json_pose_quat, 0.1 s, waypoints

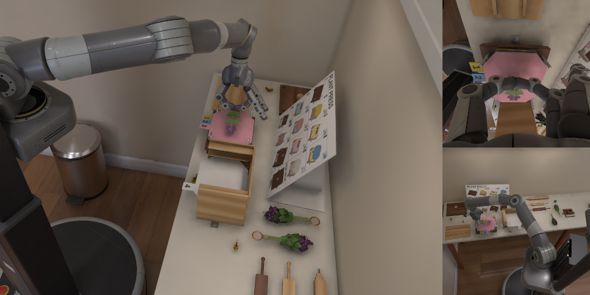R 637 -333 103, -14 -11 -98, 41 -91 4, 0, tips 0 -12 158, 30 111 168, 0 7 161, -30 109 170. Base. Camera -351 -797 1006, 62 32 -71, 53 -85 9
{"arm": {"position": [0.637, -0.333, 0.103], "rotation": [0.040, 0.974, 0.207, -0.081], "gripper": 0.000, "thumb": [0.000, -0.012, 0.158], "index": [0.030, 0.111, 0.168], "middle": [0.000, 0.007, 0.161], "ring": [-0.030, 0.109, 0.170]}, "base": [0.000, 0.000, 0.000]}

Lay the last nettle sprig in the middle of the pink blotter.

{"arm": {"position": [0.638, -0.333, 0.072], "rotation": [0.041, 0.974, 0.208, -0.080], "thumb": [0.000, -0.009, 0.156], "middle": [0.000, 0.002, 0.158], "ring": [-0.030, 0.112, 0.167]}, "base": [0.000, 0.000, 0.001]}
